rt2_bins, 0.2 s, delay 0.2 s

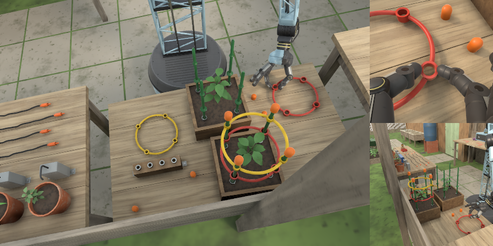R 554 455 36, 68 -22 -70, -30 -95 1, 23, tips 0 -28 175, 30 102 173, 0 19 177, -30 116 164. Base. Camera 1237 57 1158, -43 -6 -90, 8 99 -11

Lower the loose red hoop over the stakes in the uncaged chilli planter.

0 128 128 141 128 128 128 240 128 124 130 128 126 129 128 133 132 128 124 131 128 128 128
